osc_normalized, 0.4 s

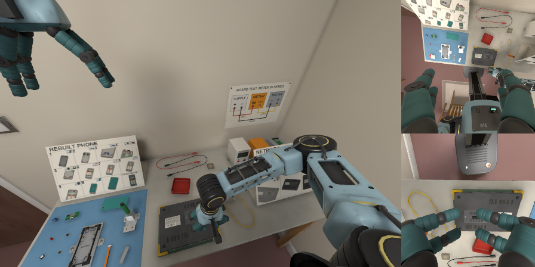R 305 -121 979, -1 0 -100, 9 100 0, 22, tips 19 -19 109, 19 19 109, -19 19 109, -19 -19 109. L 472 122 1464, 0 0 -100, 0 -100 0, 112, tips 19 66 131, 19 -66 131, -19 -66 131, -19 66 131. Base. Camera 134 -30 1542, 75 -27 -61, -34 -94 0

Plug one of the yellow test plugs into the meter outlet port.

[0.000, -0.005, 0.000, 0.000, 0.000, 0.000, 0.61, 0.000, 0.000, 0.000, 0.000, 0.000, 0.000, 0.000, 0.000, 0.000, 0.000, 0.000, 0.000, 0.000, -0.008, 0.001, 0.003, 0.001, 0.000, -1.00, 0.000, 0.000, 0.000, 0.000, 0.000, 0.000, 0.000, 0.000, 0.000, 0.000, 0.000, 0.000, 0.389, -0.657, 0.252]
